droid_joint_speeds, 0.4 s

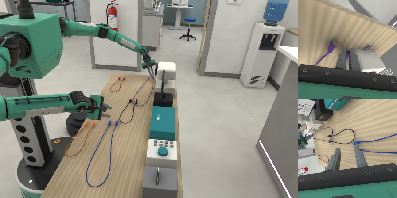R joints 66 77 -86 120 96 -28 41, 529 -266 971, 41 64 -65, -1 -70 -71, 32. L joints 68 58 -86 71 -83 47 -73, 710 458 854, 37 -27 -89, 92 23 32, 8. Torso joints 685. Base. Camera 775 -1108 1573, -5 85 -52, 100 8 4

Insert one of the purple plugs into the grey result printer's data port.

[-0.01, -0.03, -0.01, -0.03, 0.00, 0.01, -0.01, 0.71, 0.13, 0.06, 0.01, 0.51, -0.13, 0.08, -0.11, 1.00, 0.000, 0.000, 0.000, 0.000]
